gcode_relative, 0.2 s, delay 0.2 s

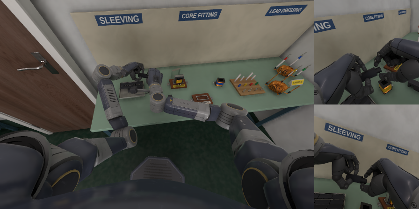R 574 88 985, 65 36 -66, 75 -18 64, 10, tips 15 29 125, 16 63 126, 6 44 68, -10 42 60, -22 40 54. L 594 125 967, 19 -53 -83, -90 25 -37, 13, tips 17 -27 106, 17 -65 108, 6 -44 68, -10 -41 60, -22 -41 54. Base. Head 4 57. Camera 104 5 1423, 54 4 -84, 7 -100 0

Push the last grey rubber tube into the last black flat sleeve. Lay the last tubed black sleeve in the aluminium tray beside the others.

T1 G91 G1 X0.0 Y0.0 Z0.0 A0.0 B0.0 C0.0 S17.1
T1 M100 (ring) 0.1 0.3 1.9
T1 M100 (little) 0.1 -0.4 1.9
T2 G91 G1 X0.0 Y0.0 Z0.0 A0.0 B0.0 C0.0 S10.7
